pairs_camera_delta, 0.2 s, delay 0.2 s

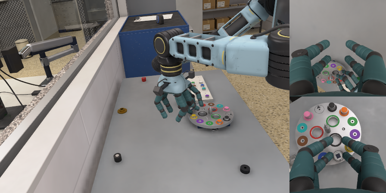R 198 41 910, 59 81 -3, -62 43 -66, 15, tips 19 -16 131, 19 15 131, -19 18 131, -19 -17 131. L 91 51 718, 11 89 45, -82 -17 54, 30, tips 18 23 131, 19 -23 131, -19 -22 131, -19 23 131. Base. Camera 531, -11 -88 -46

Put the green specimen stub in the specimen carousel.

R: position x=-2 y=-5 z=-3 grip=+6 thumb thumb_x=+0 thumb_y=-2 thumb_z=+0 index index_x=+0 index_y=+4 index_z=+0 middle middle_x=+0 middle_y=+1 middle_z=+0 ring ring_x=+0 ring_y=-3 ring_z=+0 | L: position x=+0 y=+0 z=+0 rotation rx=-0.1 ry=+0.0 rz=+0.0 grip=-1 thumb thumb_x=+0 thumb_y=+0 thumb_z=+0 index index_x=+0 index_y=+0 index_z=+0 middle middle_x=+0 middle_y=+0 middle_z=+0 ring ring_x=+0 ring_y=+0 ring_z=+0 | base forward=+0 left=+0 turn_left=+0.0
